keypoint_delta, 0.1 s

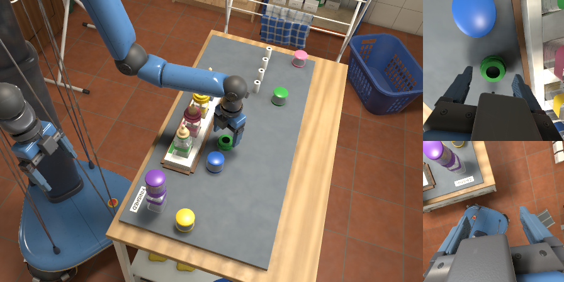R -317 841 527, 30 95 -13, -40 0 -92, 94. L 128 1042 814, 0 100 0, -70 0 72, 76. Base. Camera 1950, 6 80 60, 100 -7 0

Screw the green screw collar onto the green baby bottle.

R500500500 L500501500497501497503501503 B500500500
